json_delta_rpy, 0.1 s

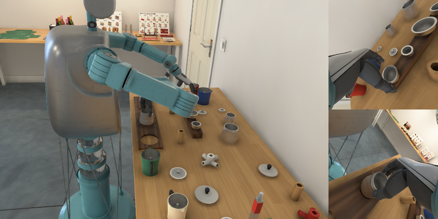R 308 24 887, 0 0 -100, -13 99 0, 56, tips 16 9 124, 21 80 125, 4 79 125. L 603 156 888, 0 -1 -100, -85 53 0, 83, tips 15 3 125, 22 -96 126, 4 -95 126. Base. Camera -91 -1068 1532, 37 80 -48, 92 -39 5

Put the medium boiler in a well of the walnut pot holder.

{"right": {"position": {"x": 0.8, "y": 0.0, "z": -2.4}, "grip": 0.43}}
